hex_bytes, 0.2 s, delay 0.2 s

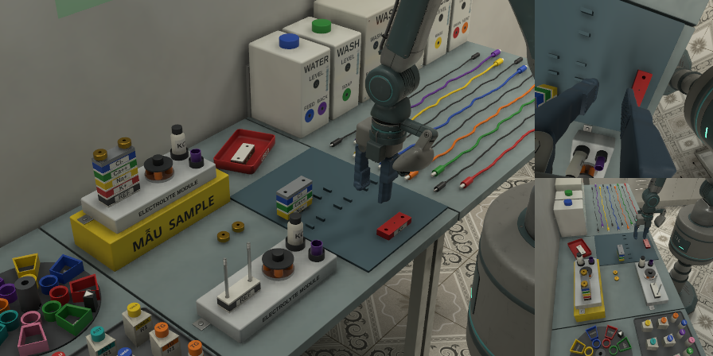R 207 866 1249, -1 100 1, 72 2 -69, 40. Base. Camera 943, -1 55 84, 100 2 0

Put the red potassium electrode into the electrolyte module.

80285A88E8008008008E6800800800
